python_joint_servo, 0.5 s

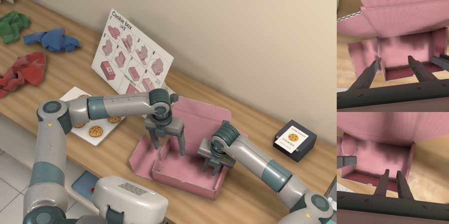R joints 67 26 -69 103 -112 91 -108, 619 -49 98, 14 20 -97, -1 -98 -20, 23. L joints 83 31 -87 95 84 -84 62, 648 113 121, 6 -11 -99, -4 -99 10, 91. Torso joints 767. Base. Camera -402 -285 1581, 62 24 -75, 34 -94 -2
right.servo_j([1.170, 0.458, -1.203, 1.805, -1.959, 1.581, -1.883])
right.gripper.move(0.023)
left.servo_j([1.456, 0.535, -1.510, 1.664, 1.462, -1.460, 1.088])
left.gripper.move(0.091)
torso.move(0.767)
base.move(0.000, 0.000, 0.000)

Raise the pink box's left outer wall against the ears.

right.servo_j([1.005, 0.412, -1.147, 1.564, -1.853, 1.326, -2.124])
right.gripper.move(0.000)
left.servo_j([1.435, 0.671, -1.527, 1.636, 1.510, -1.454, 0.917])
left.gripper.move(0.128)
torso.move(0.766)
